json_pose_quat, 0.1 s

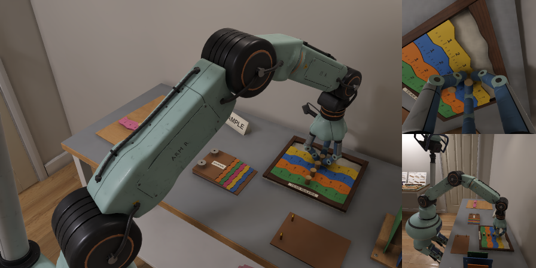R 577 -194 31, 6 -1 -100, 56 -83 4, 11, tips 0 -13 146, 10 6 146, -14 7 146. Base. Camera -214 -358 665, 64 48 -60, 59 -81 -2
{"arm": {"position": [0.577, -0.194, 0.031], "rotation": [0.012, 0.956, 0.293, 0.025], "gripper": 0.011, "thumb": [0.000, -0.013, 0.146], "index": [0.010, 0.006, 0.146], "middle": [-0.014, 0.007, 0.146]}, "base": [0.000, 0.000, 0.000]}

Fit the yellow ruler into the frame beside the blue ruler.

{"arm": {"position": [0.577, -0.194, 0.033], "gripper": 0.023, "thumb": [0.000, -0.023, 0.146], "index": [0.019, 0.011, 0.146], "middle": [-0.021, 0.012, 0.146]}}
